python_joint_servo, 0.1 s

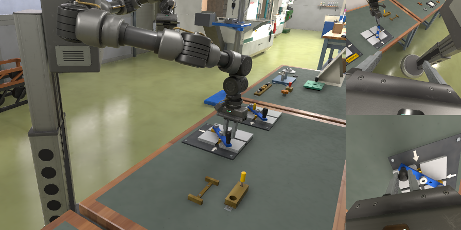R joints 81 20 -102 54 -72 2 83, 633 -259 89, 0 0 -100, -67 74 0, 24. L joints 94 64 -75 107 -72 48 -131, 447 276 409, -15 -76 -63, -98 19 1, 110. Torso joints 873. Base. Camera 202 -1234 610, 18 90 -40, 98 -18 4
right.servo_j([1.412, 0.341, -1.787, 0.939, -1.264, 0.034, 1.457])
right.gripper.move(0.024)
left.servo_j([1.643, 1.123, -1.306, 1.863, -1.254, 0.838, -2.284])
left.gripper.move(0.110)
torso.move(0.873)
base.move(0.000, 0.000, 0.000)

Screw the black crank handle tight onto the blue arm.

right.servo_j([1.410, 0.340, -1.782, 0.934, -1.267, 0.031, 1.978])
right.gripper.move(0.022)
left.servo_j([1.643, 1.123, -1.306, 1.863, -1.254, 0.839, -2.283])
